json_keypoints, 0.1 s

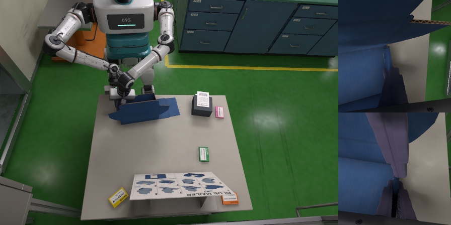R 533 -102 829, 67 2 -74, 3 -100 0, 9. L 548 -104 885, 1 -26 -96, 3 -96 26, 0. Base. Camera 1166 -17 1885, -48 17 -86, 19 98 9
{"right": {"points": [451.6, -104.3, 917.8, 532.1, -87.0, 829.3, 533.1, -116.2, 829.3]}, "left": {"points": [546.6, -72.7, 1000.3, 548.1, -113.8, 887.2, 547.4, -94.6, 881.9]}, "base": [0.0, 0.0, 0.000]}

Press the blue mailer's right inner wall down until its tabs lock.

{"right": {"points": [451.0, -105.2, 914.6, 530.6, -85.2, 825.5, 531.9, -118.3, 825.4]}, "left": {"points": [547.4, -70.8, 979.8, 548.5, -110.1, 866.0, 547.7, -90.4, 861.0]}}
